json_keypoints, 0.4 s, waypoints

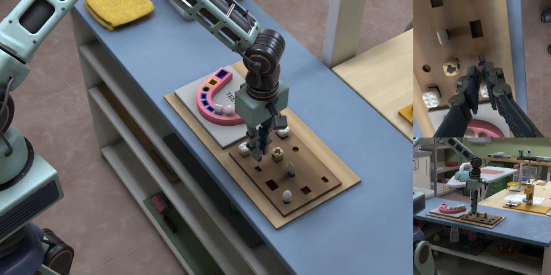R 506 -232 92, 1 0 -100, -99 12 -1, 11. Base. Camera -233 -851 1239, 45 48 -76, 71 -70 -2
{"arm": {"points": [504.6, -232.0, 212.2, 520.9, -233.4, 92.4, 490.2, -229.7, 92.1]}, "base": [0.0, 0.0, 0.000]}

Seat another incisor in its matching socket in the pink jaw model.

{"arm": {"points": [516.8, -174.5, 246.9, 527.1, -174.9, 126.9, 507.2, -173.3, 126.8]}, "base": [-0.2, 0.0, 0.000]}
